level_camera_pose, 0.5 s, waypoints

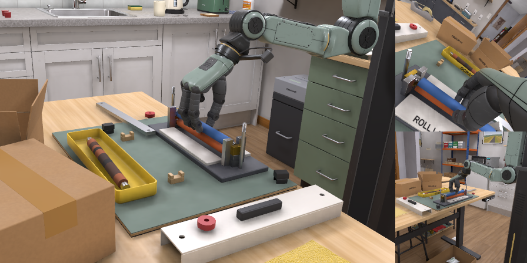R 32 348 963, 0 100 0, -85 0 -53, 15, tips 20 39 148, 31 74 150, 8 74 149, -13 51 68. Base. Camera 421, 2 36 93, 100 -5 0
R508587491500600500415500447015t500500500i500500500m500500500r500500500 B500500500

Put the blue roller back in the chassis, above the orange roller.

R508587491500600501415500447019t500499500i500502500m500502500r500499500
